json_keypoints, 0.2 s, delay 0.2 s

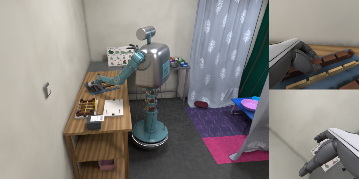R 499 -326 402, 97 23 7, 22 -97 11, 96, tips 15 -12 123, 21 106 124, 4 106 125. L 669 281 35, 55 -32 -77, -50 -86 0, 18, tips 15 -29 124, 21 -62 126, 4 -62 125. Base. Camera -785 1673 1020, 46 -76 -47, -86 -51 -1
{"right": {"points": [382.7, -353.2, 394.2, 486.6, -269.7, 395.8, 512.0, -382.1, 408.9], "thumb": [15.0, -12.0, 123.1], "index": [21.2, 105.6, 124.3], "middle": [4.0, 106.3, 125.3]}, "left": {"points": [602.4, 320.2, 127.5, 659.6, 265.2, 35.5, 678.4, 297.7, 35.4], "thumb": [14.8, -29.3, 124.3], "index": [21.1, -61.6, 125.9], "middle": [4.2, -62.0, 125.4]}, "base": [0.0, 0.0, 0.000]}

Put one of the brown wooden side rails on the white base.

{"right": {"points": [382.7, -353.2, 394.3, 486.6, -269.6, 395.9, 512.0, -382.1, 409.0]}, "left": {"points": [602.5, 320.2, 135.4, 664.0, 272.8, 43.4, 674.1, 290.1, 43.4], "thumb": [16.8, -51.3, 116.2], "index": [20.2, -46.7, 120.2], "middle": [4.2, -55.0, 122.1]}, "base": [0.1, -0.2, 0.000]}
